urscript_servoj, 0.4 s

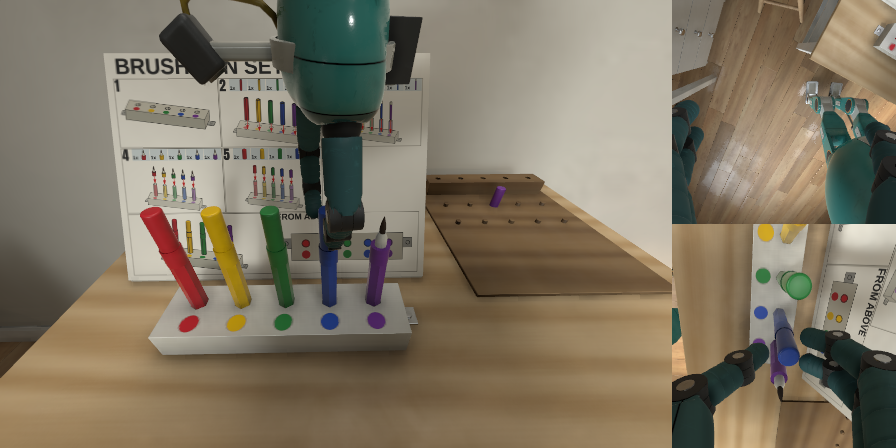R joints 82 51 -70 126 81 -90 105, 348 -101 157, 9 -1 -100, 97 -23 8, 24, tips 0 -21 145, 12 21 147, -12 20 146. L joints 6 129 22 107 -47 94 -60, 313 358 418, 0 -1 -100, 1 -100 1, 126, tips 0 75 145, 12 -74 147, -12 -74 147. Torso joints 486. Base. Head -24 37. Camera 188 -35 277, 73 -33 -60, -41 -91 0
servoj([1.4267, 0.8966, -1.2278, 2.2026, 1.4124, -1.5629, 1.8295]) # right
rq_move(207) # right
set_thumb([0.000, -0.021, 0.145]) # right
set_index([0.012, 0.021, 0.147]) # right
set_middle([-0.012, 0.020, 0.146]) # right
servoj([0.1024, 2.2551, 0.3905, 1.8760, -0.8130, 1.6361, -1.0534]) # left
rq_move(0) # left
set_thumb([0.000, 0.075, 0.145]) # left
set_index([0.012, -0.074, 0.147]) # left
set_middle([-0.012, -0.074, 0.147]) # left
set_torso([0.486])
set_base([0.000, 0.000, 0.0000])
set_head([-0.4195, 0.6396])

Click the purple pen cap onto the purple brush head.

servoj([1.4582, 0.9091, -1.2077, 2.2074, 1.4594, -1.5766, 1.8296]) # right
rq_move(205) # right
set_thumb([0.000, -0.022, 0.145]) # right
set_index([0.012, 0.020, 0.147]) # right
servoj([0.0997, 2.2554, 0.3903, 1.8761, -0.8130, 1.6346, -1.0543]) # left
set_base([0.000, 0.000, -0.0001])
